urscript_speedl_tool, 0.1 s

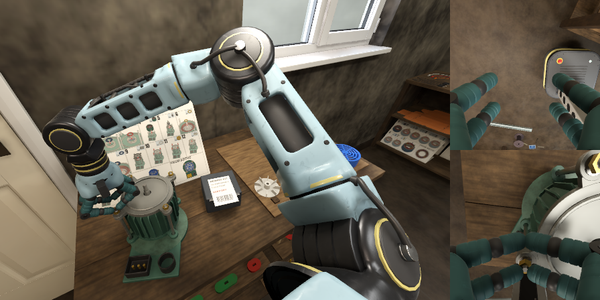R -265 401 293, -2 100 1, 80 1 60, 0, tips 19 -6 109, 19 7 109, -19 10 109, -19 -10 110. L -450 333 -227, 0 100 1, 65 0 76, 56, tips 19 36 131, 19 -36 131, -19 -37 131, -19 36 131. Base. Head -49 37. Camera 574, 0 61 79, 100 0 0

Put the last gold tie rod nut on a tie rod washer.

speedl(in_tool([0.000, 0.000, 0.000, 0.00, 0.00, 0.00]), a=5) # right
rq_move(255) # right
set_thumb([0.000, 0.000, 0.000]) # right
set_index([0.000, 0.000, 0.000]) # right
set_middle([0.000, 0.000, 0.000]) # right
set_ring([0.000, 0.000, 0.000]) # right
speedl(in_tool([0.000, 0.000, 0.000, 0.00, 0.00, 0.00]), a=5) # left
rq_move(127) # left
set_thumb([0.000, 0.000, 0.000]) # left
set_index([0.000, 0.000, 0.000]) # left
set_middle([0.000, 0.000, 0.000]) # left
set_ring([0.000, 0.000, 0.000]) # left
set_base([0.000, 0.000, 0.00])
set_head([0.00, 0.00])
